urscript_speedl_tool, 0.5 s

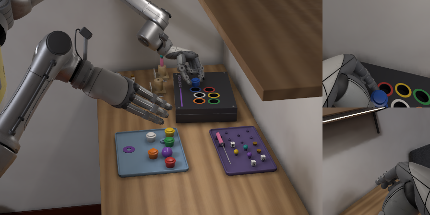R -47 558 1083, 56 66 50, 68 -2 -74, 104, tips 9 -10 133, 25 112 135, 7 113 135, -11 113 131. L 102 827 1765, 30 78 -54, -85 -3 -52, 16, tips 15 -27 134, 17 -71 135, 7 -47 73, -11 -45 65. Base. Camera 1680, -1 47 88, 100 2 0

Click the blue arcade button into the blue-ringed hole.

speedl(in_tool([0.000, -0.001, 0.000, 0.00, 0.00, 0.00]), a=5) # right
rq_move(0) # right
set_thumb([0.000, 0.000, 0.000]) # right
set_index([0.000, 0.000, 0.000]) # right
set_middle([0.000, 0.000, 0.000]) # right
set_ring([0.000, 0.000, 0.000]) # right
speedl(in_tool([0.000, 0.000, 0.003, 0.00, 0.00, 0.00]), a=5) # left
rq_move(252) # left
set_thumb([0.000, 0.000, 0.000]) # left
set_index([0.000, 0.000, 0.000]) # left
set_middle([0.000, 0.000, 0.000]) # left
set_ring([0.000, 0.000, 0.000]) # left
set_base([0.000, 0.000, 0.000])
